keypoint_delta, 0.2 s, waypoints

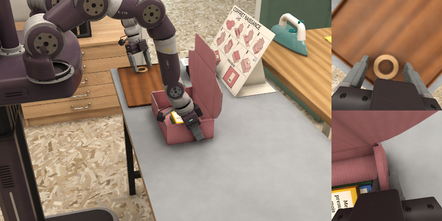R 101 808 1169, 39 92 9, 24 -1 -97, 13. L -126 804 1739, 24 94 -24, -72 0 -69, 77. Base. Camera 1632, -1 52 86, 100 2 0

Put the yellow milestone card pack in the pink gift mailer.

R500500500502499491498499509 L500506500501501500501501500
